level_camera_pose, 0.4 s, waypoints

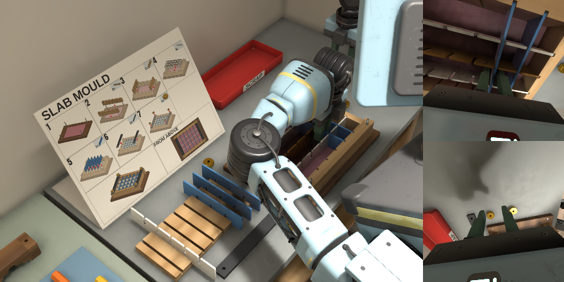R 336 873 1193, 0 100 -1, 76 0 -65, 36. L 251 921 957, 0 100 0, 65 0 76, 17. Base. Camera 971, -2 70 71, 100 2 0
R584718548500600499576500435036 L563730489500600500565500576017 B500500500

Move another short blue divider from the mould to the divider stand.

L563730489500600500565500576000
